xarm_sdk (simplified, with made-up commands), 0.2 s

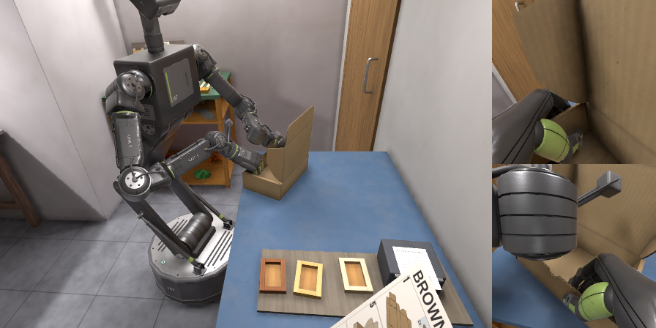R 411 -47 47, -6 43 -90, 99 17 1, 0, tips 19 40 124, 22 53 125, 3 48 124, -12 47 122, -28 49 109. L 557 82 29, 49 -2 -87, -44 -87 -23, 4, tips 17 -42 119, 21 -64 122, 4 -56 125, -12 -65 122, -28 -67 109. Base. Camera 801 -939 694, -36 76 -54, 92 39 -6
right.set_servo_cartesian([410.8, -47.4, 46.5, 179.2, -25.8, 99.9])
right.set_gripper_position(0)
right.move_thumb(18.6, 39.8, 123.5)
right.move_index(22.3, 53.2, 125.5)
right.move_middle(3.1, 47.5, 123.6)
right.move_ring(-12.1, 47.0, 121.6)
right.move_little(-27.5, 48.8, 108.9)
left.set_servo_cartesian([556.8, 81.9, 29.5, -165.3, -25.8, -33.6])
left.set_gripper_position(33)
left.move_thumb(17.2, -41.5, 119.1)
left.move_index(20.8, -64.0, 122.5)
left.move_middle(4.3, -56.4, 124.8)
left.move_ring(-12.2, -65.2, 121.8)
left.move_little(-27.8, -67.1, 109.4)
base.move(0.0, 0.0, 0.0)

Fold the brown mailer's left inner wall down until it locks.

right.set_servo_cartesian([411.1, -48.9, 33.3, 180.1, -24.8, 99.5])
right.move_thumb(20.3, 77.1, 101.3)
right.move_index(18.8, 30.7, 113.9)
right.move_middle(4.8, 39.7, 119.2)
right.move_ring(-12.1, 47.5, 121.6)
right.move_little(-27.9, 49.6, 109.7)
left.set_servo_cartesian([557.5, 82.1, 30.3, -170.6, -27.5, -31.2])
left.set_gripper_position(0)
left.move_thumb(18.2, -61.6, 110.6)
left.move_index(19.9, -54.9, 120.5)
left.move_middle(5.7, -30.8, 113.5)
left.move_ring(-12.2, -59.1, 119.9)
left.move_little(-27.9, -58.5, 109.4)
base.move(0.0, -0.1, 0.0)
